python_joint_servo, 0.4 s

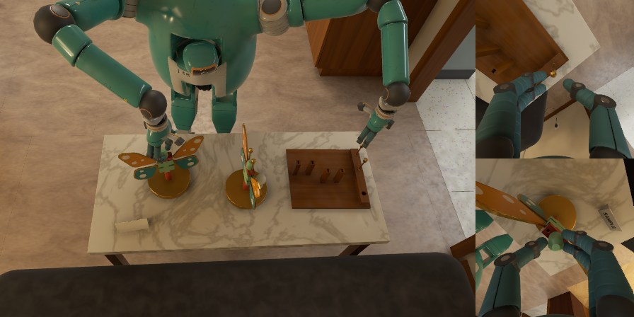R joints 118 45 -106 100 112 -64 93, 442 -69 195, 0 1 -100, 91 -40 0, 22, tips 0 -20 145, 12 19 147, -12 19 146. L joints 79 116 -98 98 108 -63 -45, 289 605 146, 0 0 -100, -78 62 0, 26, tips 0 22 145, 12 -21 146, -12 -21 147. Torso joints 481. Base. Camera 1024 142 1193, -50 2 -86, -7 100 6
right.servo_j([2.063, 0.792, -1.858, 1.750, 1.963, -1.119, 1.619])
right.gripper.move(0.022)
right.move_thumb(0.000, -0.020, 0.145)
right.move_index(0.012, 0.019, 0.147)
right.move_middle(-0.012, 0.019, 0.146)
left.servo_j([1.372, 2.021, -1.710, 1.716, 1.889, -1.103, -0.790])
left.gripper.move(0.026)
left.move_thumb(0.000, 0.022, 0.145)
left.move_index(0.012, -0.021, 0.146)
left.move_middle(-0.012, -0.021, 0.147)
torso.move(0.481)
base.move(0.000, 0.000, 0.000)

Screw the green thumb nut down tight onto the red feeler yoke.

right.servo_j([1.988, 0.812, -1.762, 1.751, 1.900, -1.190, 0.745])
right.gripper.move(0.024)
right.move_thumb(0.000, -0.021, 0.145)
right.move_middle(-0.012, 0.020, 0.146)
left.move_index(0.012, -0.020, 0.146)
